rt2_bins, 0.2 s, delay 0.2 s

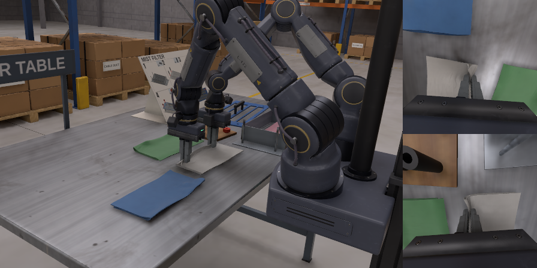R 473 -69 20, 0 0 -100, -100 -2 0, 5. L 470 100 20, 0 -1 -100, 100 3 0, 5. Base. Camera -160 1017 491, 50 -80 -33, -84 -54 5

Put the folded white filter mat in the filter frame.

0 126 128 137 128 128 128 245 127 128 138 128 128 128 246 128 128 128
